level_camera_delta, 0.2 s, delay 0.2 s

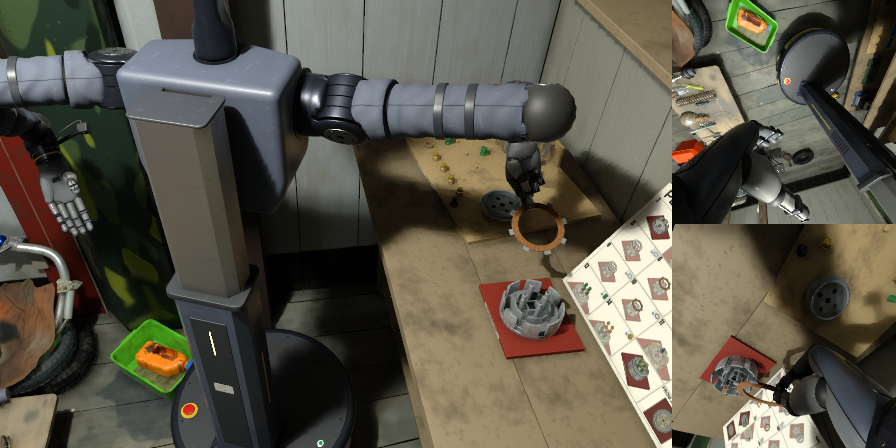R 402 823 934, 22 40 -89, 11 90 43, 0, tips 15 37 125, 17 50 125, 6 45 62, -10 43 56, -22 42 50. L -582 886 992, 59 9 -80, 10 -99 -4, 96, tips 15 12 123, 21 -106 124, 4 -106 125, -13 -107 122, -28 -104 102. Base. Camera 1798, 0 69 73, 100 1 0

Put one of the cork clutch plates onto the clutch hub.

R492534407471511500501t503517494i501494498m500500500r500500500l500500500 L500500500 B500500500
